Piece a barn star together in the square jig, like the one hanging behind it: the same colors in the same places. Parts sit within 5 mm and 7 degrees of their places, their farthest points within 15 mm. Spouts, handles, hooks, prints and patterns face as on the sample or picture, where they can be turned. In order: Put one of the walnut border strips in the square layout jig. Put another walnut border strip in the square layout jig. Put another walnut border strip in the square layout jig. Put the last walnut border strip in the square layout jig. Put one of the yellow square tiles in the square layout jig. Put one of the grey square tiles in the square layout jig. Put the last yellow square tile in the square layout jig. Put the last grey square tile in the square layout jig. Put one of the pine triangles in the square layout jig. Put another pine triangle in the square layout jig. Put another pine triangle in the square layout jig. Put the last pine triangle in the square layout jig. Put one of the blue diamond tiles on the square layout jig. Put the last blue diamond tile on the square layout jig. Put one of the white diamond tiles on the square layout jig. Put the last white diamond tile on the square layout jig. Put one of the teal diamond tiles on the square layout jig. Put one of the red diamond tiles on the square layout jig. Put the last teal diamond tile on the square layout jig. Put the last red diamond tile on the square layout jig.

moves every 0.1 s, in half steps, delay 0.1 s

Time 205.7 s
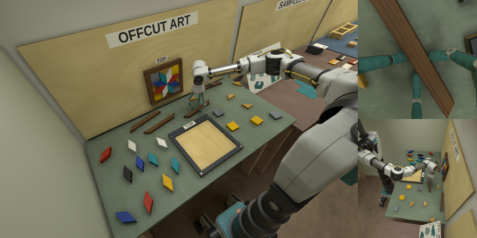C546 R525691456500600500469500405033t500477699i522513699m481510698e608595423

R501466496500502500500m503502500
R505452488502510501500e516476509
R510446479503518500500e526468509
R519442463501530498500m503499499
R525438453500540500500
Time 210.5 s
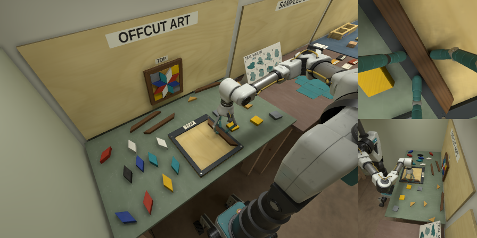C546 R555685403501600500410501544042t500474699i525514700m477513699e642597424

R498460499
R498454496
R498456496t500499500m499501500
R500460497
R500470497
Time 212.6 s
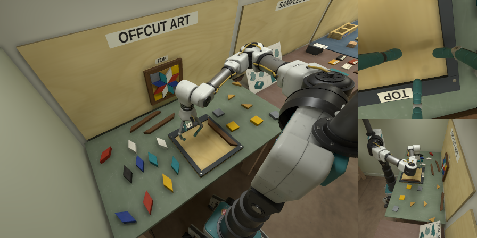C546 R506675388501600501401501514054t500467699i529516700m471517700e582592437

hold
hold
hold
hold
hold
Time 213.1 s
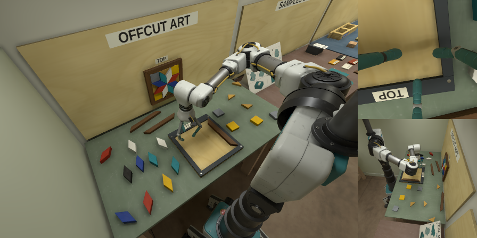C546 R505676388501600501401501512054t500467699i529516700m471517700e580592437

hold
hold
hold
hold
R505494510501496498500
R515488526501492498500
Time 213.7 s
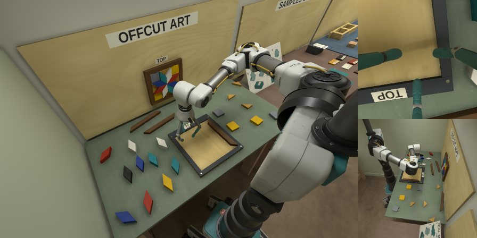C546 R505675387501600501401501512054t500467699i529516700m471517700e580592437

R530482560502484494500
R546480590504478493500
R556484612505472491500
R561490619505470491500
R562496620506468490500e586472508
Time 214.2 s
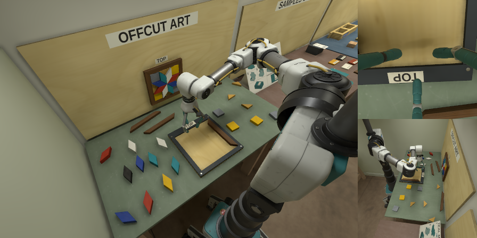C546 R512673403504600504400504499054t500467699i529516700m471517700e589589439

R561498622506468490500
R561498622506468490500
R562498620508468491500
R564496622508468491500
R564498622511468491500
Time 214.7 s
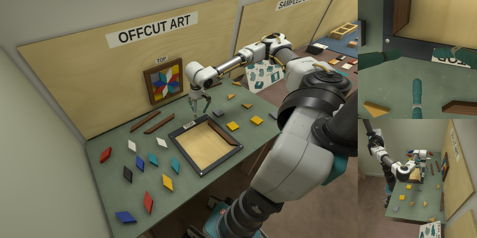C546 R525673428509599509403511477054t500467699i529516700m471517700e605584440

R563498623511468491500
R564498622511468491500e558488492
R564498622509468492500
R564496622509468492500
R564498622511468494500
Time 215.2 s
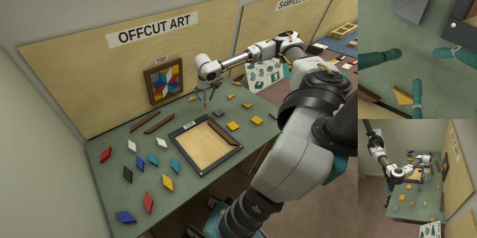C546 R538673454512598517411518458054t500467699i529516700m471517700e617582438

R564498622511468494500
R564498622512468495500
R564496622512468495500
R565496620512468495500e544496485
R565496620512468495500e537496487
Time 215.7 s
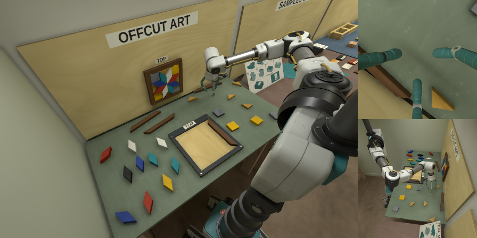C546 R550673480511596526424525441054t500467699i529516700m471517700e627582436

R565498620511468496500e535496488
R565498620513466498500e529496491
R567500621513468498500
R565504620513468498500
R564522616513470498500
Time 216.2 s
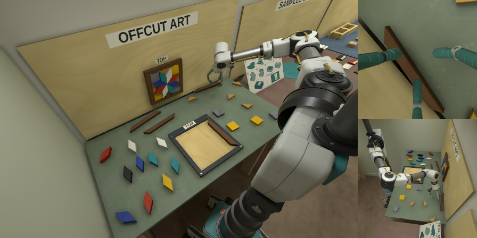C546 R563673506506593535439532427054t500467699i529516700m471517700e634581434

R559540606511472499500
R547546583510478501500
R531538556508484499500
R516522527
hold
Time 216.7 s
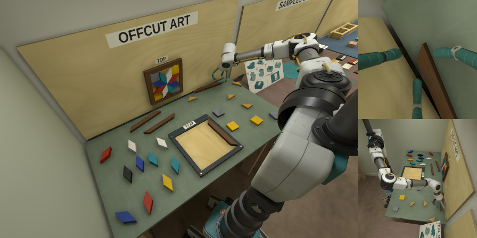C546 R572681525501591541452536420054t500467699i529516700m471517700e635583433

R502500501
hold
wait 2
R500510500
R500522506
R499530510
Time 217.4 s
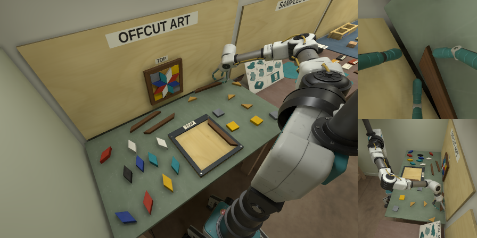C546 R572682526500591542453537420054t500467699i529516700m471517700e634584434

R499530513
R499524510
R500516506t500503500i497499500m503499500
R497510497t500505500i495498500m505498500
R492504493
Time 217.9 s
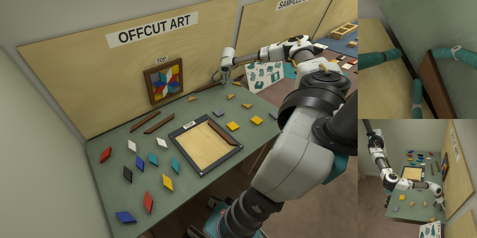C546 R572688529501591542453537420053t500467699i529516700m471516700e631586435

R492500491t500504500i495497499m505497499
R496498489t500504499i494496498m506496498
R505496485t500500501i499499500m501500500
R513496479t500499500
R519496469i501501501m499503501
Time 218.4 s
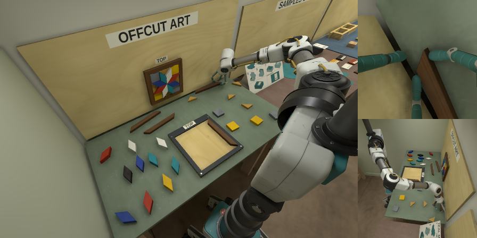C546 R571689528500591542453537420039t500474699i523513699m477512699e630587435

R524496460
R528496455m499502500
R529496454m500501500
R528498455i500500499
R524498460
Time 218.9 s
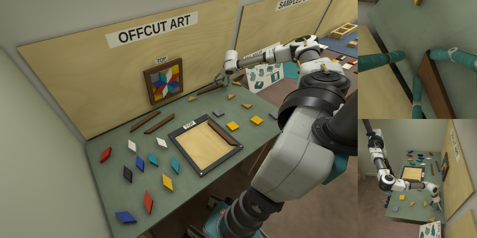C546 R577689520500591543453538420043t500472699i524514700m475514700e640585431

R518498468
R514496478t500496500i502501500m498502500
R510496488t500494500i505503500m496504500
R511494496m495504500
R509494502i503501500m498501500
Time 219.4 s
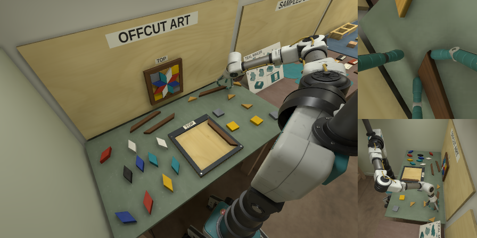C546 R580689515500591542453538420052t500468699i528516699m472517700e644585429

hold
R501496498
Ri499500500
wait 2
R501486493
R501474487
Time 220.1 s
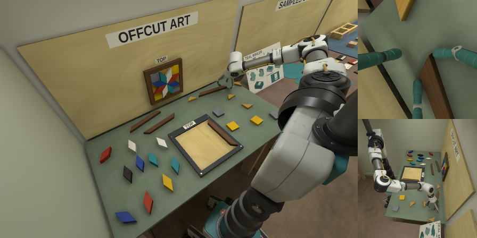C546 R581688516500591542453537420054t500467699i529517699m471517700e644584429

R495460485497500500500
R483452486493502502500t500502500i498499500m503498500
R465434485483506501500i497498500m504497499e478480513
R442420481473508501500t500504499i495497499m506496498e451482526
R420428476463512503500t500501500i499500500m501499500e426482536
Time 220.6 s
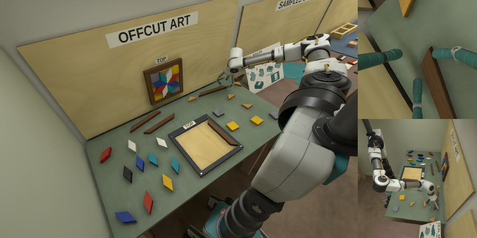C546 R579682514500592539452534419050t500468699i527516699m473516700e645583429

R409456471456512502500t500504499i496498499m505498499
R406498468452514503500t500500501i501501501m498501501
R407530470455514503500
R423542473465512504500
R445540478473508503500
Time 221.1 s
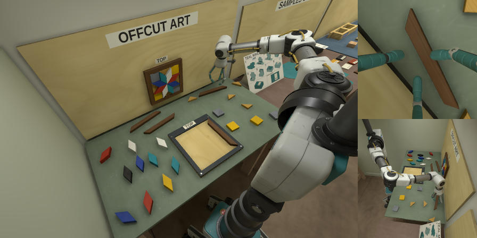C546 R562676507501599512444510418045t500470699i525515699m475514699e627581436

R471524485
R488510492
hold
hold
hold
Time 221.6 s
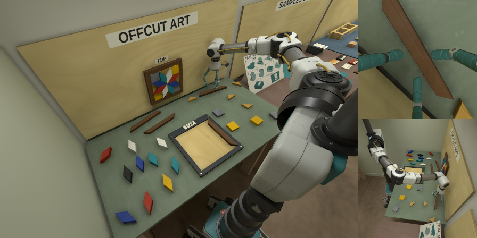C546 R555682504500600500441500419047t500470700i526515700m474515699e616583439

R501510496
R501524496
R503536497
R503538497t500503500i498498500m502499500
R500532497t500509500i496497500m507496500
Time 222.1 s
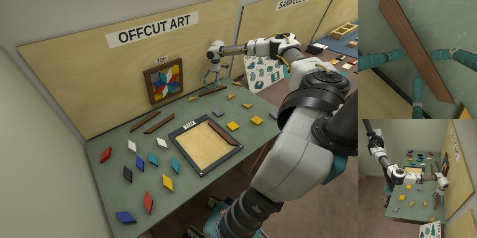C546 R555687504500600500441500419046t500470700i525515700m474515699e615585439

R501524496t500505500i496497500m504498500
Rt500505500i495497500m504498500
R500504497i498499500
Rt500506498i493496498m506497498
Rm506497498
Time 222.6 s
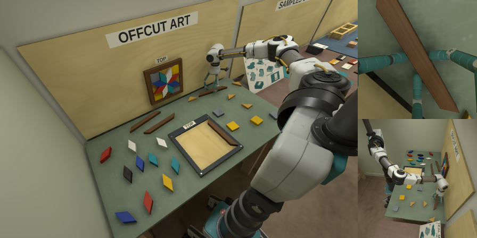C546 R555690504500600500441500419035t500478700i523513700m479511699e614587439

Rt500505499i492495498m507497499
Rm505500500
Rm504501500
R501494496m504502499
R501482496
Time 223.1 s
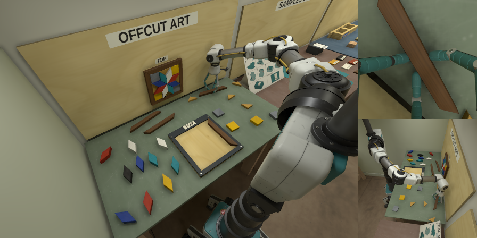C546 R555690504500600500441500419030t500480699i522513700m482509699e614587439

R501466493
R497450485500504500500
R491440471500508500500e517474499
R480428443500516500500t500502499i492494497m504502499
R471424417500524500500
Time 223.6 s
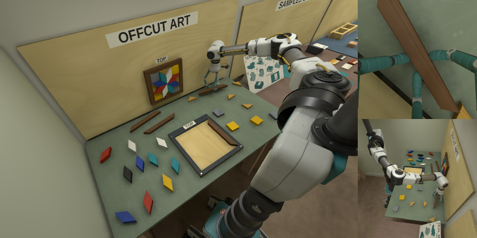C546 R554682501500600500438500421030t500481699i523513700m483509699e618583438

R462440391500532500500
R457460375500538500500t500503499i492496498m503498499
R455482366500540500500
R452490363500540500500
R453494362498540499500e507498498
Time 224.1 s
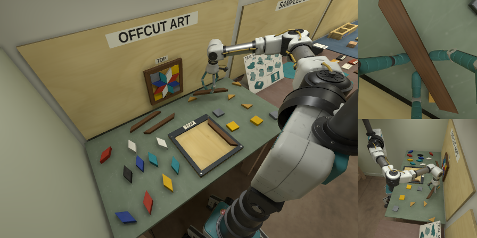C546 R546674477500600501421500439030t500481698i523514700m483508698e627580436

R453496362497542500500t500502500i492494498m504501500e500500500
R450498362497542500500e496498502
R452498363499542502500e486502504
R452496363500540500500m504502499
R453496362500542500500
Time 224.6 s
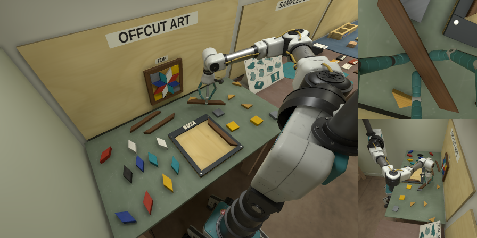C546 R537674453500600501408500461030t500481699i523513700m483508699e626580437

R453498362499542502500
R453498362499542502500
R452498363497542500500e448508511
R453496362497540500500
R452496363498540499500
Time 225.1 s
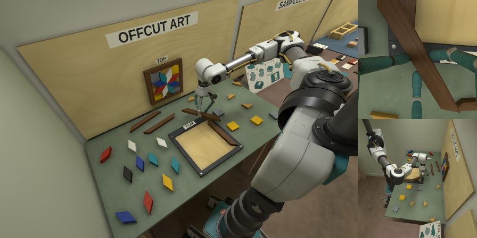C546 R527674423500600500400500491030t500481699i523513700m483508698e615582439

R452496363500542500500
R453498362500542500500
R453498362499542502500e405518500
R453500362499542502500
R453504364499540502500
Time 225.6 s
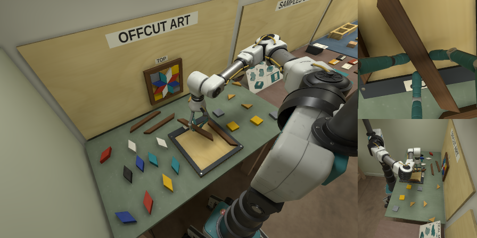C546 R517674396500600500402500520030t500481699i523513700m483508698e595586440

R455522369500540500500i492494497m504503499
R459540377500536500500
R468544403499530502500
R478538431499520502500i491496498m502499500
R489522464499512502500
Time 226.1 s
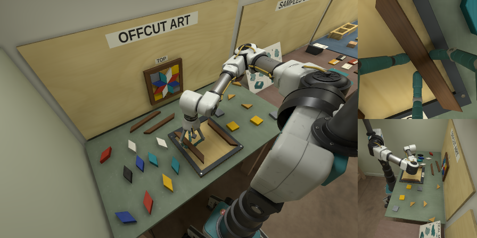C546 R510680375500600501409500541030t500481699i524513700m484509698e577593436

R496510483
hold
hold
Ri493494498m504501499
hold
